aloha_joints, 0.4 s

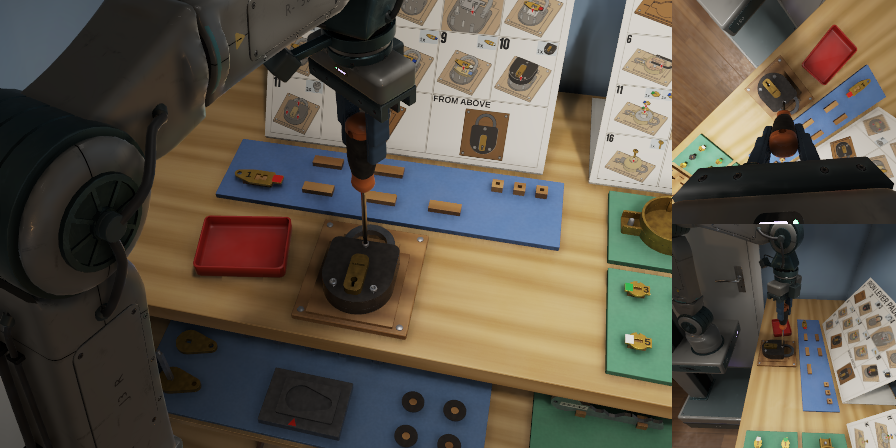R joints 7 4 -9 95 0 80 19, 462 -113 1064, 0 -1 -100, 58 81 -1, 31. Torso joints 384. Camera -93 -257 1584, 63 21 -75, 25 -97 -6
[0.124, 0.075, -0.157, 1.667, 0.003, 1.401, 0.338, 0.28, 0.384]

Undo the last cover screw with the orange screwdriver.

[0.162, 0.075, -0.112, 1.673, 0.010, 1.399, -0.665, 0.00, 0.383]
